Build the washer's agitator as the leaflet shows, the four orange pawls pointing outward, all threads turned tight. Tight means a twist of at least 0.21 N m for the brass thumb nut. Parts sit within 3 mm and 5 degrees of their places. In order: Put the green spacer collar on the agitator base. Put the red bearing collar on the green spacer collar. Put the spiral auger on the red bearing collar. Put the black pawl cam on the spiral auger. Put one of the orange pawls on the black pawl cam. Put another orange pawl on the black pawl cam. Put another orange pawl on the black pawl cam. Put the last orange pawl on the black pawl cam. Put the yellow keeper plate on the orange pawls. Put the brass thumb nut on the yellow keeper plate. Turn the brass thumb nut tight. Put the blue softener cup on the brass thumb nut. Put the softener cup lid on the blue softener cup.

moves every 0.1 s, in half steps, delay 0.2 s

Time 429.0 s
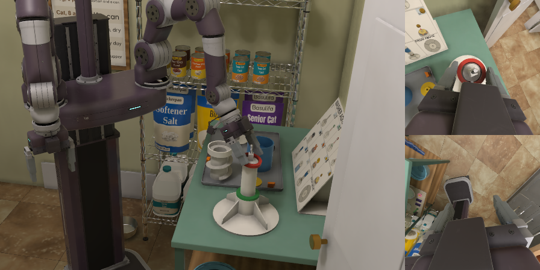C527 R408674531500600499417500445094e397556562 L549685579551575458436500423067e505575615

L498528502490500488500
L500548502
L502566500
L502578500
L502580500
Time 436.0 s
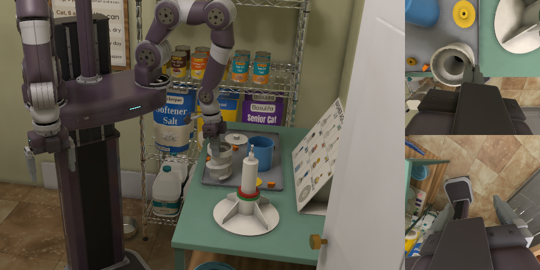C527 R408674531500600499417500445094e397556562 L522710629517598494469500405006e520585630

L500428500
L500408498
L504400486500506498500
L508402470500514500500
L514406452500518500500
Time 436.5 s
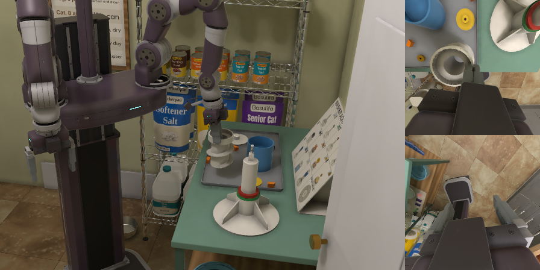C527 R408674531500600499417500445094e397556562 L523694629517598494469500405006e511571633

Re500500502 L518410438500522500500e436442496
L520414430500524500500
L520416426500522500500
L520416426498520498500
L520416428498520498500
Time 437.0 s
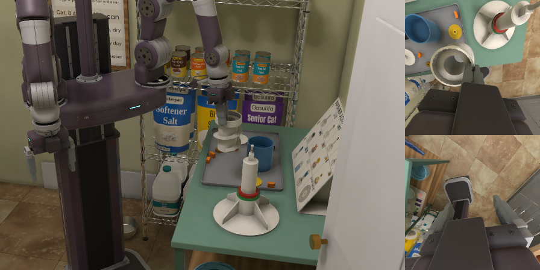C527 R408674531500600499417500445094e397556562 L527671615515599493453501412006e492553634

L522416428498520500500
L522418426498518500500
L524422424498516500500
L524426422498514498500
L524434416500514498500
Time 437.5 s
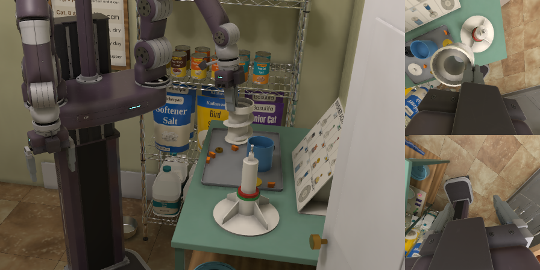C527 R408674531500600499417500445094e397556562 L532650596514599490439500421006e484548634

L526452412500516500500
L524474420498514500500
L518496438498510498500
L512508464
L504512486498502498500
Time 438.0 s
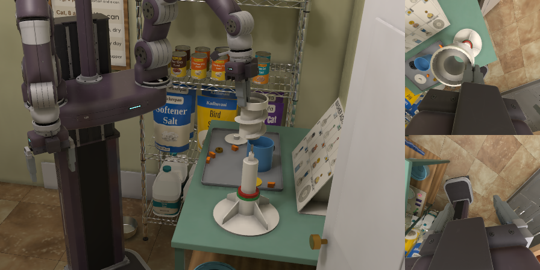C527 R408674530500600499417500445094e397556562 L539639575512599489430500429006e488550626

L500510498
L498506504
L498502502
L498500502
hold
